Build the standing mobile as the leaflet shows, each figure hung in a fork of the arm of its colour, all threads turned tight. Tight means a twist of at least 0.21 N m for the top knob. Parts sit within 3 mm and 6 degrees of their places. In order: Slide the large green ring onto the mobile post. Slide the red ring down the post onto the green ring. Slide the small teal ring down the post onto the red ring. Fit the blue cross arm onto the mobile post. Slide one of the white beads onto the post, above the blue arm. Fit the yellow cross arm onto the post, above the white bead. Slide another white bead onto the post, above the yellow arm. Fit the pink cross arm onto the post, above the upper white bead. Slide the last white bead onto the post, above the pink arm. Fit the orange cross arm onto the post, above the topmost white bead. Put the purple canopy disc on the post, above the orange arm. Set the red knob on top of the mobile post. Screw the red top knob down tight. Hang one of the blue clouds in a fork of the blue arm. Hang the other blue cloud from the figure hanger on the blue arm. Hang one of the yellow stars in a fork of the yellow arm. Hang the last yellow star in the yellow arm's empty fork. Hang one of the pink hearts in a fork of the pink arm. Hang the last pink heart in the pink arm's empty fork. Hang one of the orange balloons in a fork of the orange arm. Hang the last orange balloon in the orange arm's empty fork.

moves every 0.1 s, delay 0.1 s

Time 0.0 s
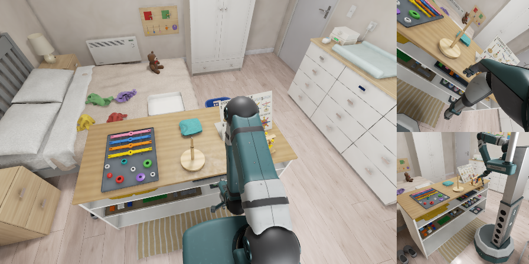C550 R531726333500600500490500600096t515488623i521606624m504606625e533596346 E495550

hold
B500500502
B500500508
B500500517
B499500526
B499500534
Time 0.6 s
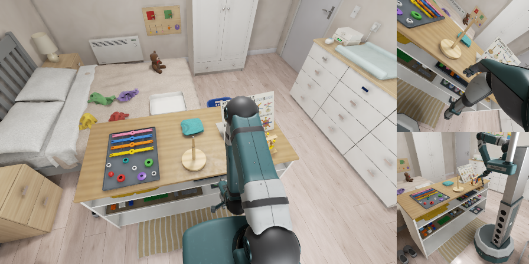C550 R531726333500600500490500600096t515488623i521606624m504606625e533596346 E495550

B499500542
B499500550
R499500500 B499500557
B499500563
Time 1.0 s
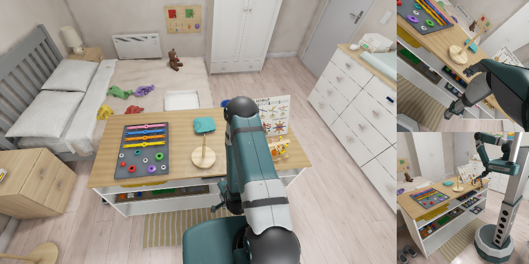C550 R531726333500600500490500600096t515488623i521606624m504606625e533596346 E495550

B499500569
B498500574
B498500578
B498500582
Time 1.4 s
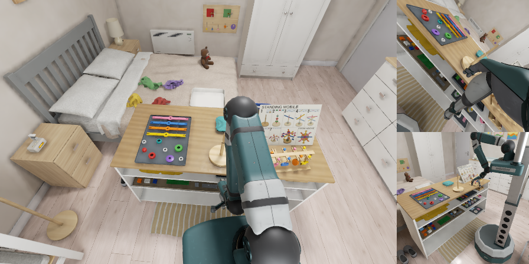C550 R530726332500600500490500600096t515488623i521606624m504606625e533596346 E495550

B498500585
B498500587
B498500589
B499500589
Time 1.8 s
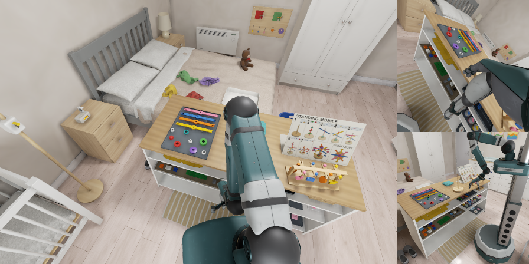C550 R531726332500600500490500600096t515488623i521606624m504606625e533596346 E495550

B498500588
B498500587
B498500584
B499500581
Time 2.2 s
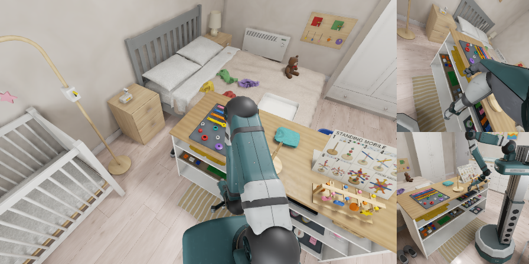C550 R531726332500600500490500600096t515488623i521606624m504606625e533596346 E495550

B498500578
B498500573
B498500568
B499500561
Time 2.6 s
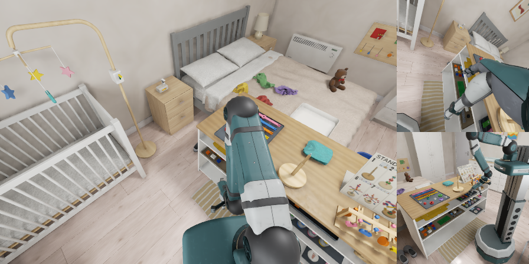C550 R531726332500600500490500600096t515488623i521606624m504606625e533596346 E495550

B499500554
B499500547
B499500540
B499500532
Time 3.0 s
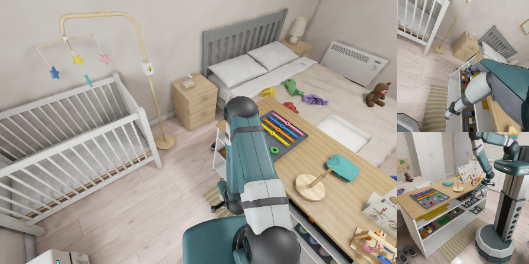C550 R531726332500600500490500600096t515488623i521606624m504606625e533596346 E495550

B500500523
B500500514
R501500500 B501500506
B507500501
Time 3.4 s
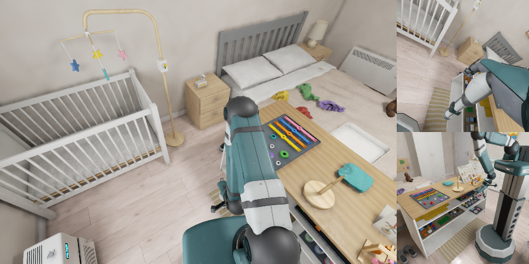C550 R531726333500600500490500600096t515488623i521606624m504606625e533596346 E495550

B519500500
B533500499
B546500499
R500501503 B557500499
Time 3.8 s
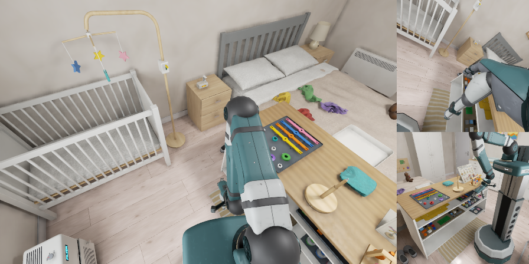C550 R531726333500600500490500600096t515488623i521606624m504606625e533596347 E495550

B563500500
B565500500
B564500500
B560500500
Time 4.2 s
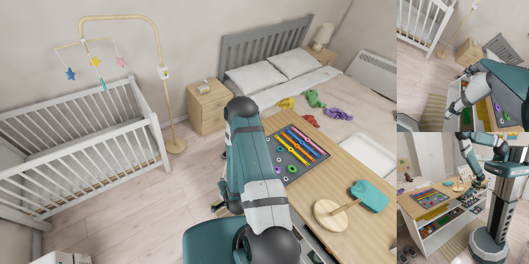C550 R531726333500600500490500600096t515488623i521606624m504606625e533596346 E495550

B553500500
B542500500
B530500500
B515500500
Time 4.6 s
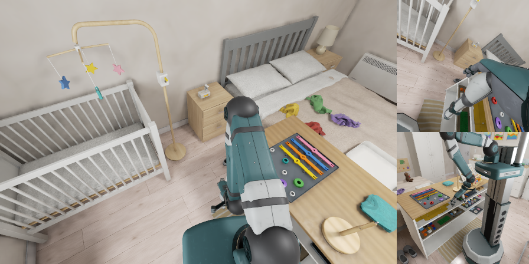C550 R531726332500600500490500600096t515488623i521606624m504606625e533596345 E495550

B504500497
B500500491
B501500481
B503500471
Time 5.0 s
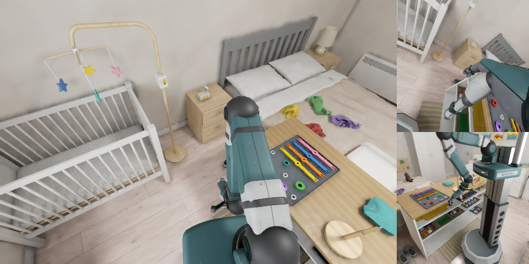C550 R531726333500600500490500600096t515488623i521606624m504606625e533596347 E495550

B503499462
B504499453
B505499445
R501500500 B505499439
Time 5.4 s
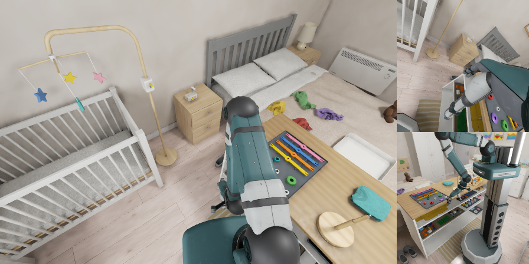C550 R531726333500600500490500600096t515488623i521606624m504606625e533596346 E495550

B506499433
B506499427
B507499421
B507499418
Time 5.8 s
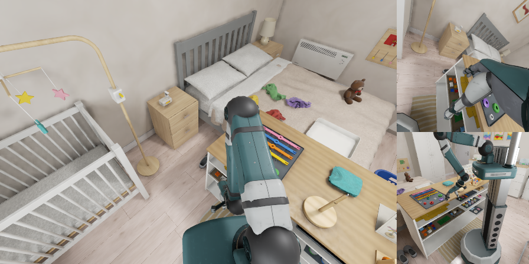C550 R531726333500600500490500600096t515488623i521606624m504606625e534596346 E495550

B508499416
B508499414
B507499413
B507499413
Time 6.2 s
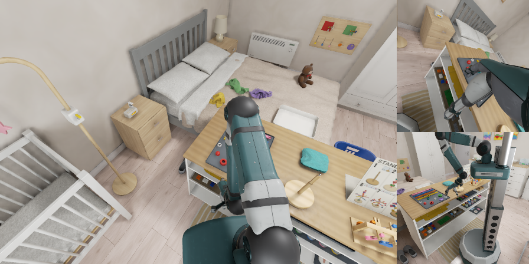C550 R531726333500600500490500600096t515488623i521606624m504606625e534596346 E495550

B507499415
B507499418
B507499422
B506499426
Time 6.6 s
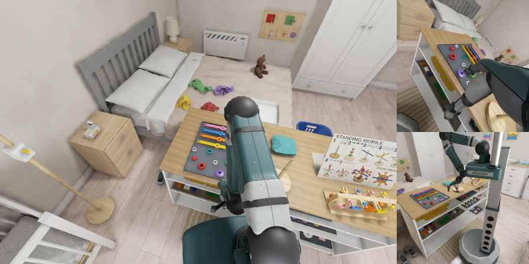C550 R531726333500600500490500600096t515488623i521606624m504606625e533596346 E495550

B506499431
B505499437
B505499445
B504499453
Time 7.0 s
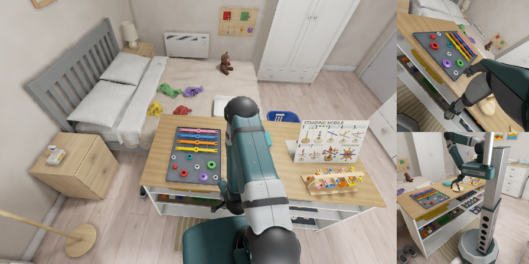C550 R531726333500600500490500600096t515488623i521606624m504606625e533596346 E495550

B503499461
B502499470
B501499479
B501499488
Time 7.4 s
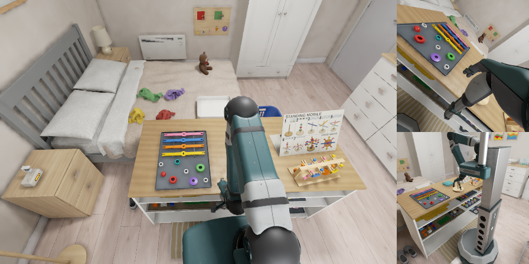C550 R531726333500600500490500600096t515488623i521606624m504606625e533596346 E495550

R499500500
hold
hold
hold
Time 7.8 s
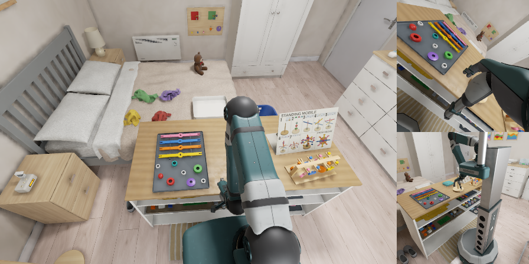C550 R531726333500600500490500600096t515488623i521606624m504606625e533596346 E495550

B500500500
R500502500
R500505500e500505500
R500510500e500509500
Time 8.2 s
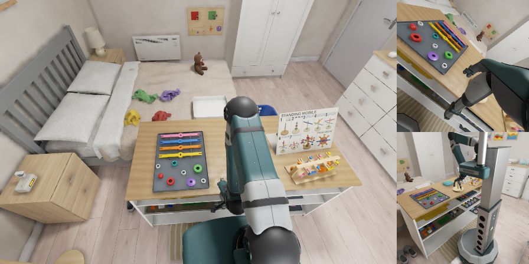C550 R531727333500600500490500600096t515488623i521606624m504606625e533596346 E495550

R500514500e500513499
R500517500e500517500
R500520500e500521500
R500524500e500525501
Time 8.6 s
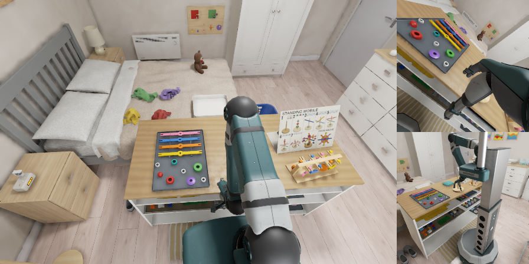C550 R531726333500600500490500600096t515488623i521606624m504606625e533596346 E495550

R500528500e500529502
R500525500e500526501
R500523500e500523500
R500521500e500521499
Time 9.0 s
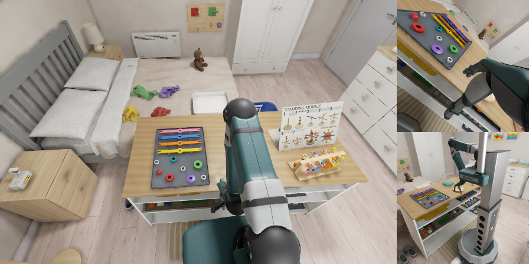C550 R531728333500600500490500600096t515488623i521606624m504606625e533598347 E495550

R500523500e500523500
R500523500e500523500
R500524500e500524500
R500523500e500523500
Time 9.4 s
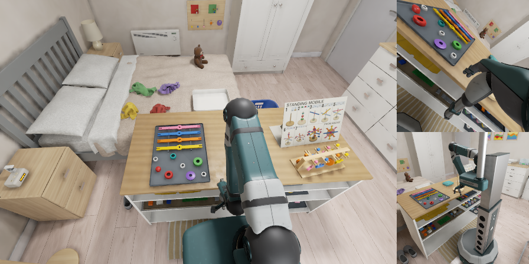C550 R531728333500600500490500600096t515488623i521606624m504606625e533598347 E495550

R500522500e500522500
R500520500e500520500
R500520500e500520500
R500520500e500520500
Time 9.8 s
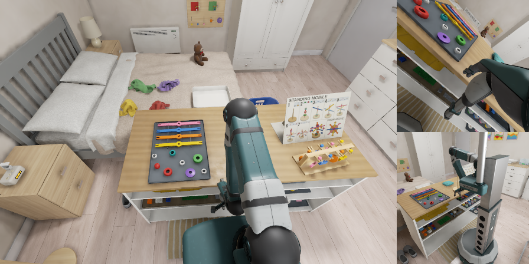C550 R531728333500600500490500600096t515488623i521606624m504606625e533598347 E495550

R500521500e500521500
R500521500e500520500
R500522500e500522500
R500521500e500521500
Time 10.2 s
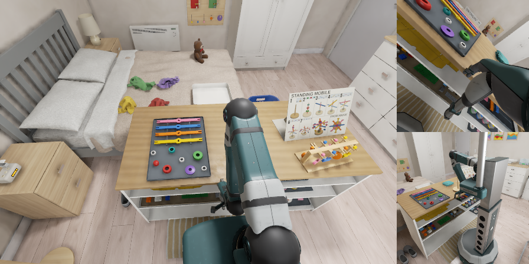C550 R531728333500600500490500600096t515488623i521606624m504606625e533598347 E495550

R500522501e500521500
R500523501e500522500
R500522501m500503499e500521500
R500520501m500504499e500519500
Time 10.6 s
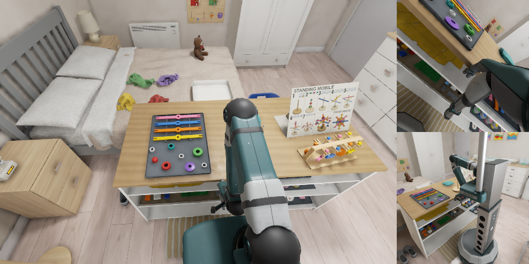C550 R531728332500600500490500600096t515488623i521606624m504604626e533598347 E495550

R500520501m500504499e500518500
R500521501e500519499
R499523501m500503499e499521499
R499524501e499522499
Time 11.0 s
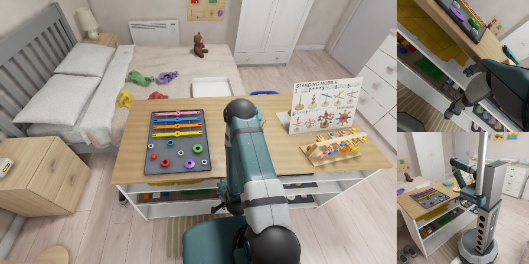C550 R531728333500600501490499600096t515488623i521606624m504606625e533598347 E495550

R500523500m500499500e500521499
R500524500e500523500
R500523500m500498501e500523500
R500522500e500522500
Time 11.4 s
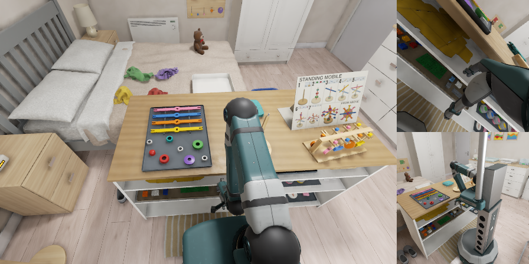C550 R531728333500600500490500600096t515488623i521606624m504607625e533598347 E495550

R500521500e500521500
R500519500e500519499
R500515500e500514498
R500511500e500510498
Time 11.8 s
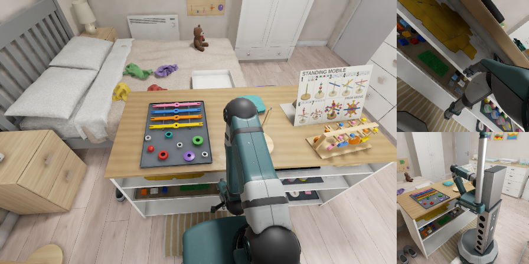C550 R531728333500600500490500600096t515488623i521606624m504606625e533597347 E495550

R500507500
R500504500
hold
hold
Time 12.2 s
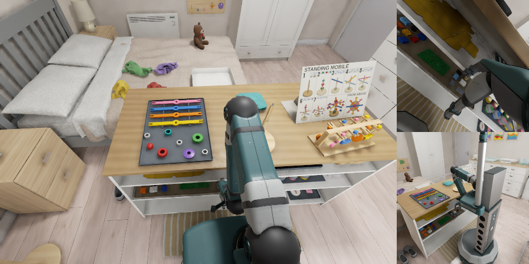C550 R531726333500600500490500600096t515488623i521606624m504606625e533596346 E495550

hold
hold
Ri499500500m500493500
Ri497500500m500470495
Ri495500500m501446475
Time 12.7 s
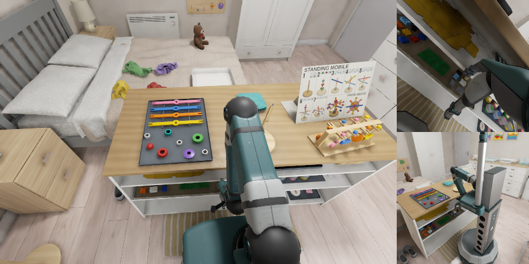C550 R531727333500600500490500600096t515488623i521606624m504602625e533596346 E495550

Ri495500500m502448459
Rm501469456
hold
hold
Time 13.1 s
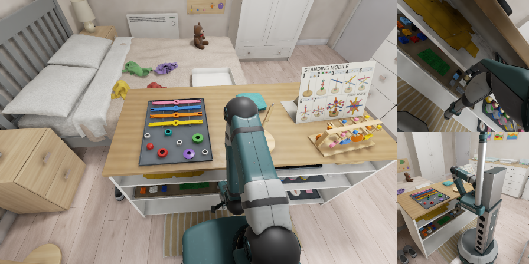C550 R531727333500600500490500600072t515488623i515605624m506545582e533596346 E495550

Rm500499496
hold
hold
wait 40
R496500498496498500500t500511502i500484502
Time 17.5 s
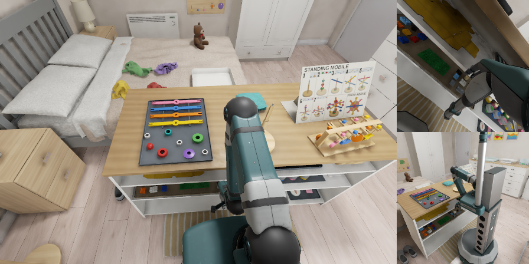C550 R531727333500600500490500600072t515488623i515605624m506543574e533596346 E495550

R492501496492496499500
R486501494488494498500t500513501i500492501
R482501492486492498500t500503500i500497500
R479499492484491497500t500502500
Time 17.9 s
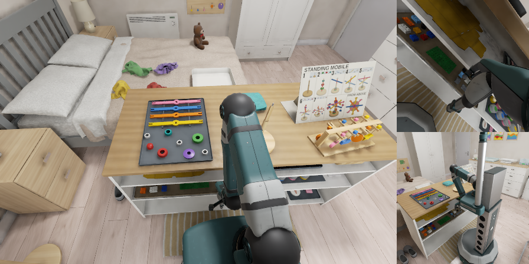C550 R527727330502599488484512598052t515500625i515592626m506543574e530592344 E495550

R477496492484491497500t500503500
R473491492483491497500t500503500
R468485491484491496500
R463475492486491497500i500498500
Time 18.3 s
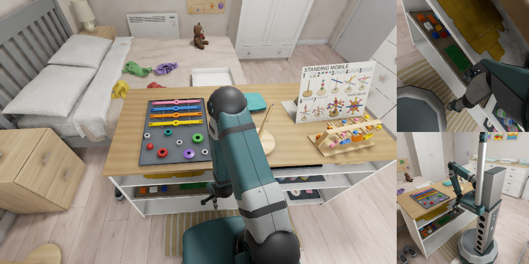C550 R517725326509594466473535590049t515503625i515590626m506543574e520581337 E495550

R460466493488493497500t500506500i500491500m500500498
R460459495492496498500t500501500i500498500m501500500
R463455497496499500500t500509500i500492500m500500498
R466453499500501502500t500498500i500505500m500500501
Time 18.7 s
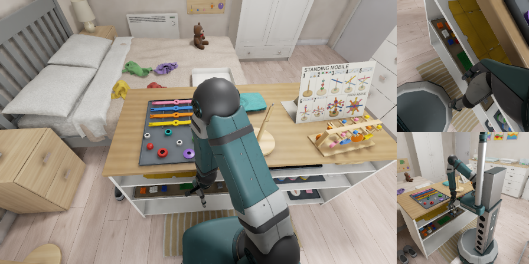C550 R503710324516588455467548581044t515506625i515585626m506543574e511565322 E495550

R469452501501503503500
R472451504503505504500
R475451509504507506500t500498499
R479452515505510507500
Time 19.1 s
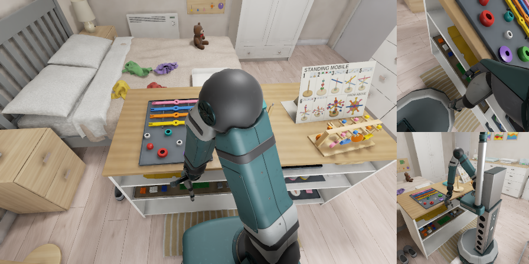C550 R491691325509590456469544584047t515504625i515589626m506543574e514549304 E495550

R485456521506513508500
R494464526507515509500
R503472530507515509500
R510481533508515508500
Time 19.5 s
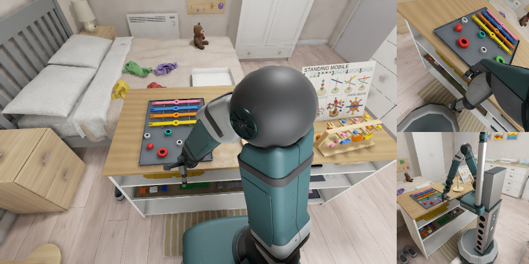C550 R485674334491593465481533592047t515504624i515589626m506543574e523540291 E495550

R515487536508515508500
R520493537509515507500
R523495539509515507500
R525496540510515507500
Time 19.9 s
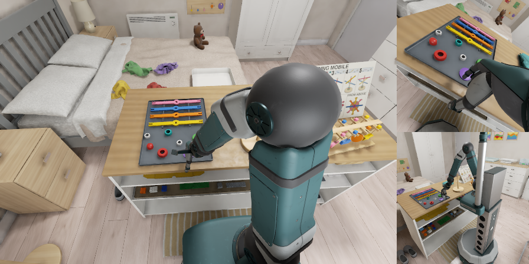C550 R490669349475595479498521598047t515504624i515589626m506543574e528539290 E495550

R525496540510515507500
R524496539510515507500
R524495539509515508500
R523494538509515508500
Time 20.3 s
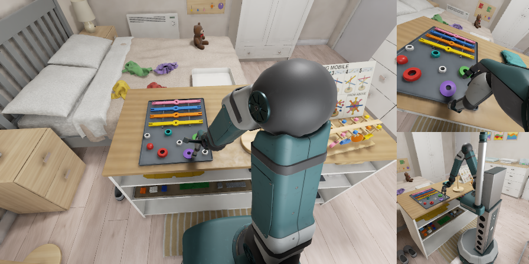C550 R499667366462593498517509598047t515504624i515589626m506543574e531541295 E495550

R522493538509515509500
R520493536509514509500
R519493533508513509500
R515495525506510507500
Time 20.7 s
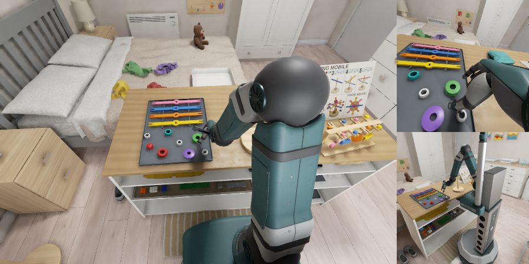C550 R506664382453586517536501593047t515504624i515589626m506543574e533543301 E495550

R511496517504507505500
R506498509502504503500
hold
hold
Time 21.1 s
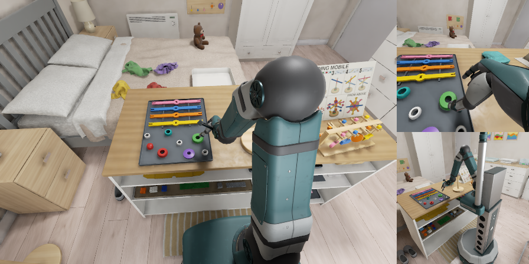C550 R509662388449582526545500589047t515504624i515589626m506543574e534545304 E495550

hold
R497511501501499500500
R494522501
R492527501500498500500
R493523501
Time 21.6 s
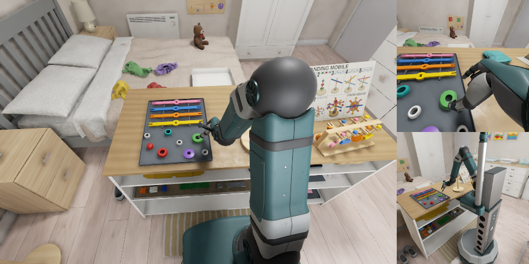C550 R508667388449582526544499590047t515504624i515589626m506543574e533547309 E495550

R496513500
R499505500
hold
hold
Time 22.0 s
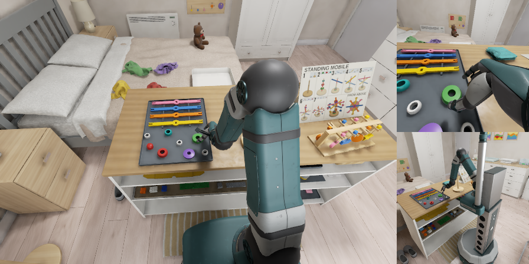C550 R506673388448582525543499590047t515504624i515589626m506543574e531551314 E495550

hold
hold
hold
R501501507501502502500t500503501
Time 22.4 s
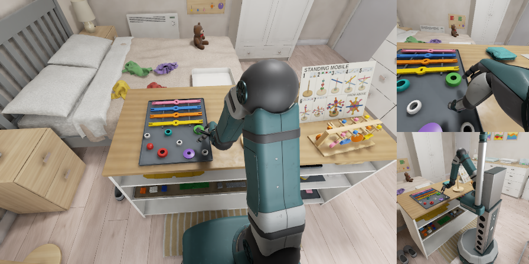C550 R507673389448582525543499590047t515504624i515589626m506543574e531551314 E495550

R503502515503505505500t500507500i500496500m500500498
R505503523505507508500t500503500i500499500m500501500
R506503526505508509500t500505500i500496500m500500499
R505502523505507508500t500496500i500501500m500500501
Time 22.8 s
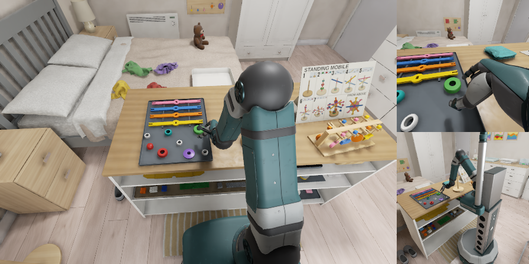C550 R508673395444576533549499587042t515509624i515587626m506544573e531554318 E495550

R504501517504505506500
R503501509502503503500
hold
hold
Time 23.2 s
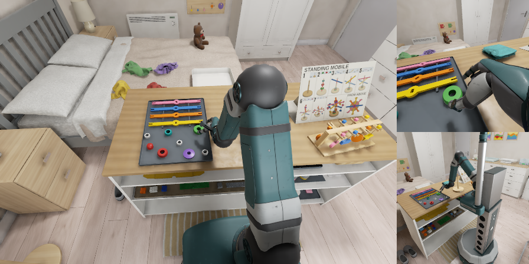C550 R509674402441571539555499584045t515505624i515588626m506544574e532558322 E495550

hold
R497506502500500500500
R493512505500499500500
R490516506500498500500
R490516506
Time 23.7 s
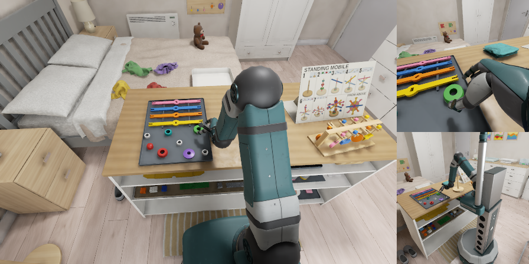C550 R507677403441571539554499584046t515505624i515588626m506544574e531560324 E495550

R491514505500499500500
R492512505500499500500
R495510503500499500500
R497507502
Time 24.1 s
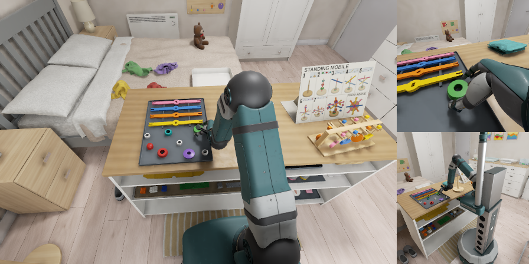C550 R503683405440571537552499585046t515505624i515588626m506544574e529565329 E495550

R499504501
hold
hold
R501499500
R500498500t500505500i500497500
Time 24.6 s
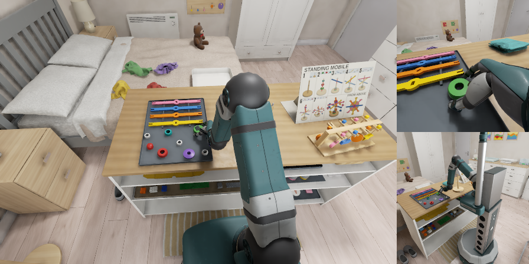C550 R503684405440571537552499586046t515505624i515588626m506544574e528567330 E495550

R500498500
hold
Rt500504500i500497500
Rt500504500i500497500
Rt500504500i500497500
Rt500499500i500501500
